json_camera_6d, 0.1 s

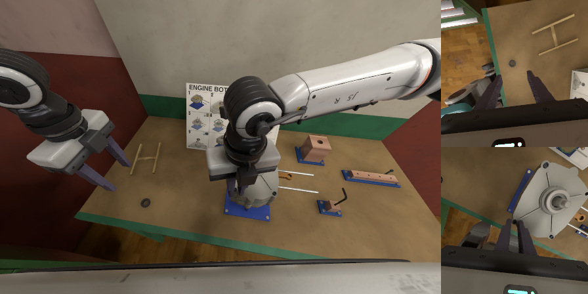R 40 114 389, 1 64 77, 99 -14 10, 16. L -277 74 396, 0 63 77, 15 -76 63, 62. Base. Camera 549, 0 -63 -77
{"right": {"position": [0.040, 0.114, 0.389], "rotation": [-0.171, -0.760, 0.627, 0.985, -0.135, 0.104], "gripper": 0.016}, "left": {"position": [-0.277, 0.074, 0.396], "rotation": [-0.988, -0.117, 0.097, 0.152, -0.764, 0.627], "gripper": 0.062}, "base": [0.000, 0.000, 0.000]}

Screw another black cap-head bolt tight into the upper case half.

{"right": {"position": [0.040, 0.114, 0.389], "rotation": [-0.172, -0.761, 0.625, 0.985, -0.137, 0.104], "gripper": 0.000}, "left": {"position": [-0.277, 0.074, 0.396], "rotation": [-0.988, -0.117, 0.097, 0.152, -0.764, 0.627], "gripper": 0.062}, "base": [0.000, 0.000, 0.000]}
